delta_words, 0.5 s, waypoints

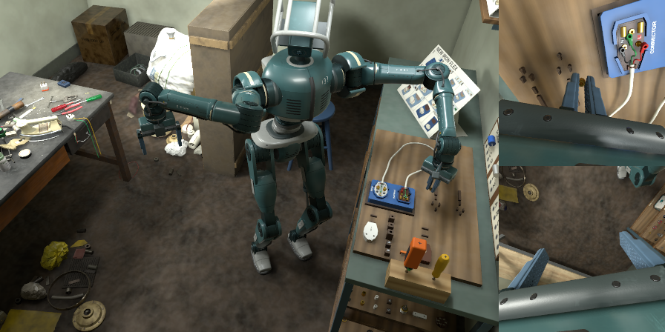R -301 908 1049, 0 100 0, 94 0 35, 110. L 694 1146 1075, 1 100 -2, -68 2 73, 10. Base. Camera 1253, 0 69 72, 100 0 0

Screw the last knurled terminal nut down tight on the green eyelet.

R right 0 L left 69 down 1 away 5 ccw 55 tipleft 1 close 3 B500500500
